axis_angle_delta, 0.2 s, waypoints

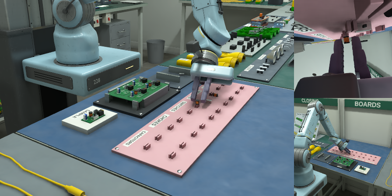R 551 -91 25, 14 -75 -65, 98 20 -2, 13. Base. Camera 839 -766 319, -50 78 -38, 84 54 0

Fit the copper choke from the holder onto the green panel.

position: 0.1 -0.3 0.1; rotation: 0.96 0.16 -0.24 12.9
